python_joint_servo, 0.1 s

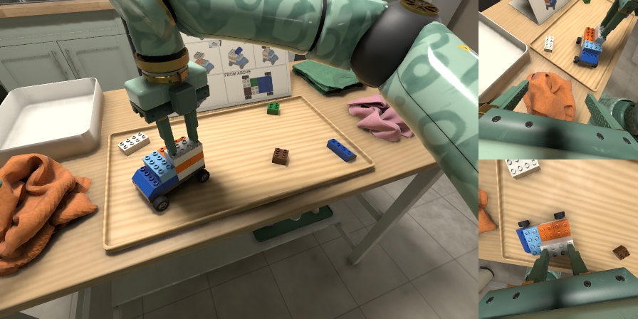R joints 118 16 -87 85 -121 120 5, 556 -44 114, 0 0 -100, 40 -91 0, 36. L joints 109 65 -75 106 -93 83 -49, 562 233 149, 26 -56 -79, -91 -40 -1, 110. Torso joints 167. Base. Head -21 45. Camera 225 -29 380, 66 -25 -71, -35 -94 0
right.servo_j([2.058, 0.283, -1.512, 1.477, -2.114, 2.097, 0.079])
right.gripper.move(0.036)
left.servo_j([1.898, 1.137, -1.311, 1.854, -1.628, 1.452, -0.856])
left.gripper.move(0.110)
torso.move(0.167)
base.move(0.000, 0.000, 0.000)
head.move(-0.362, 0.788)

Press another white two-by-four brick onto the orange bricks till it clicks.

right.servo_j([2.047, 0.280, -1.516, 1.473, -2.118, 2.086, 0.082])
left.servo_j([1.897, 1.135, -1.312, 1.850, -1.629, 1.452, -0.858])
head.move(-0.363, 0.790)
